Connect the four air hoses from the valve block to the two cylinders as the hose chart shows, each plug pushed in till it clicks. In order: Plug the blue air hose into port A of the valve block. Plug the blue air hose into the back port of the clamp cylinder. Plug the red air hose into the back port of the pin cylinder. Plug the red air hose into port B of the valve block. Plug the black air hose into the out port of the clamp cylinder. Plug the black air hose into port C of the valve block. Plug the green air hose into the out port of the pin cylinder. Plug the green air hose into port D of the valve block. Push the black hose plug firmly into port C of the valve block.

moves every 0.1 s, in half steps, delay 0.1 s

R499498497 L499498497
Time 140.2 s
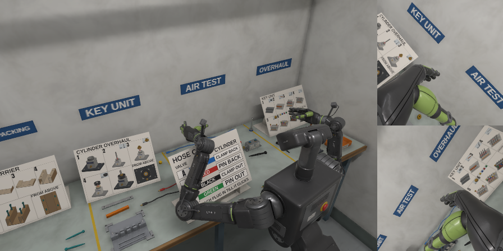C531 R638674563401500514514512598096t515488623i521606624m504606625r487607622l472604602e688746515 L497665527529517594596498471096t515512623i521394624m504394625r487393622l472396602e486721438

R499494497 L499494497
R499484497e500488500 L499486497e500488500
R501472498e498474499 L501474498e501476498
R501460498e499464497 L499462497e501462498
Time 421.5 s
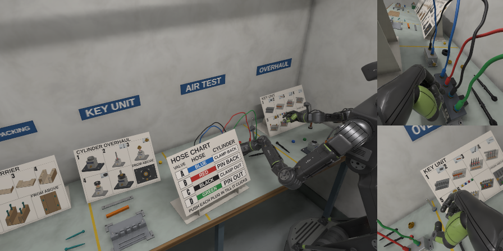C531 R641709606415550517521502598012t517528607i517566608m506544574r490540566l479539560e744705599 L555739567470565570591499541000t521456580i517452624m507457574r490460566l478461560e609711468

L503498497i500499500
hold
hold
hold
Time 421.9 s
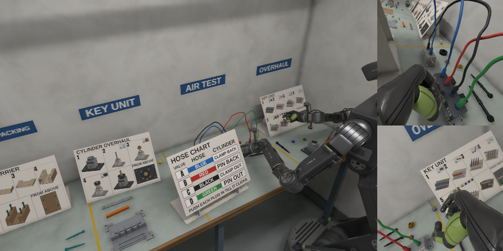C531 R641710606415550517521502598012t517528607i517566608m506544574r490540566l479539560e744705599 L555739566471563572592499538000t521456580i518454624m507457574r490460566l478461560e609711466

Lt500499508i498489503
Lt498507528i497470505
Lt496531543i497455503l501500500
Lt495550535i499449498
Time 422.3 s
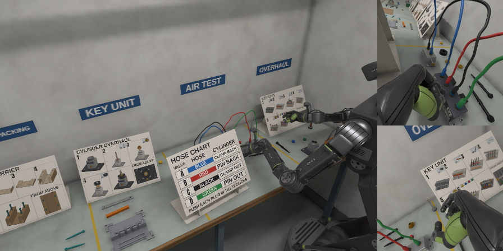C531 R641710606415550517521502598012t517528607i517566608m506544574r490540566l479539560e744705599 L555739566471563572592499538000t520456590i516446626m507457574r490460566l478461560e609711466

Lt496549516i500463495
Lt499529501
Lt499512498
Lt500504499
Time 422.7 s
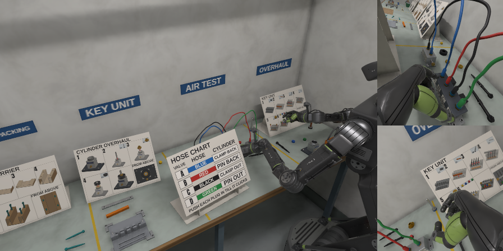C531 R641710606415550517521502598012t517528607i517566608m506544574r490540566l479539560e744705598 L555739566471563572592499538065t515508624i515399625m507457574r490460566l478461560e609711466

hold
Lt500494501i500506500
L499496497501500503500t500488501i500512500
L496494494t500486501i500512500
L496494494501500503500t500488500i500512500
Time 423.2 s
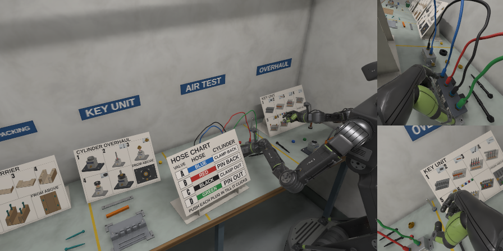C531 R641710606415550517521502598012t517528607i517566608m506544574r490540566l479539560e744705598 L555739566471562572592499538060t515506624i515404625m507457574r490460566l478461560e609711466

L501496498t500488500i500513500
Lt500488500i500513500
Lt500488500i500512500
Lt500489500i500512500
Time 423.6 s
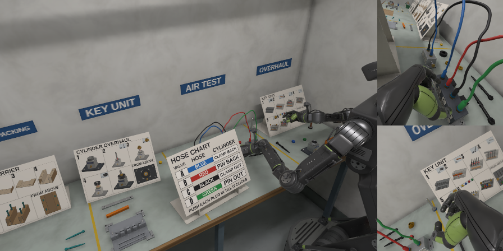C531 R641710606415550517521502598012t517528607i517566608m506544574r490540566l479539560e744705598 L554739565470562573592500538034t515488625i515422625m507457574r490460566l478461560e609711466

Lt500491500i500511500
Lt500491500i500505500
Li500502500
Lt501491498i501511497m500500499r500500499l501499499
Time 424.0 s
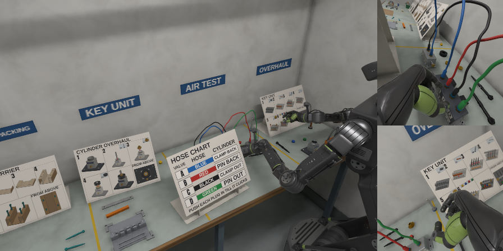C531 R641710606415550517521502598012t517528607i517566608m506544574r490540566l479539560e744705598 L554739565470562573592500538019t515478625i515433625m507457574r490460566l478461560e609711466

Lt500497500i500502500m499500500r500500499l501500500
Lt500489497i501510497m500500499l500500499
L501498503t499499501i499497502m500500501r500500501l500500501
L494500517t500495499i500504499m500500499r500499500l500500499
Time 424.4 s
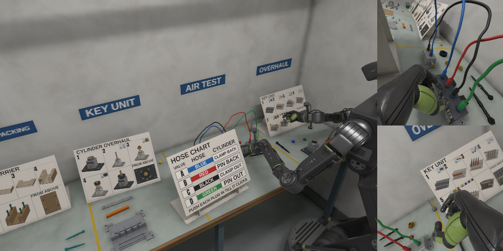C531 R641710606415550517521502598012t517528607i517566608m506544574r490540566l479539560e744705598 L554739565470562573592500538008t515471624i516438624m506457574r490460566l479461559e609711466

L488502532t501487496i502513496m500500497r500499498l501499498
L487502534t500501501i500498501m500499500r500499500l501500500
L489502528m500500501r500500501l500500501
L493500525
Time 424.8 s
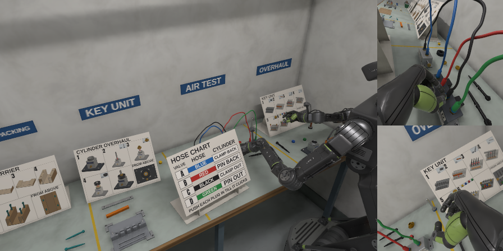C531 R641710606415550517521502598012t517528607i517566608m506544574r490540566l479539560e744705598 L551740572470562573592500538000t515463623i516444624m506456573r490459565l479461559e609712473

L493498523501498503500t500504501
L497498514
L500498504500500500500
hold
